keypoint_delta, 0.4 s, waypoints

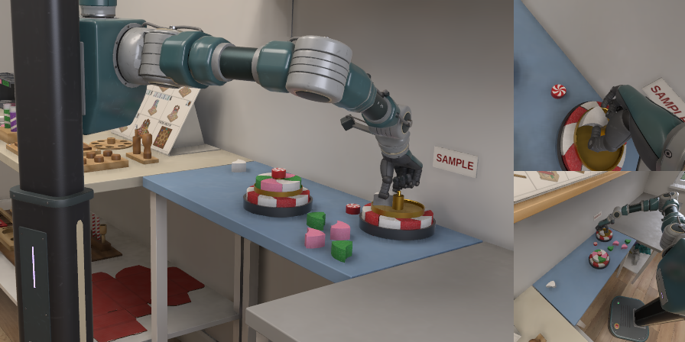R 310 445 1558, -5 100 3, 54 0 84, 25, tips 16 19 106, 16 74 108, 7 43 74, -10 40 66, -21 39 59. Base. Camera 1307, 1 24 97, 100 -3 0

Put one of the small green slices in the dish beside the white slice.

R469479458515501488500501505t500498500i500503500m500500499r500500499l500500500 B500500500
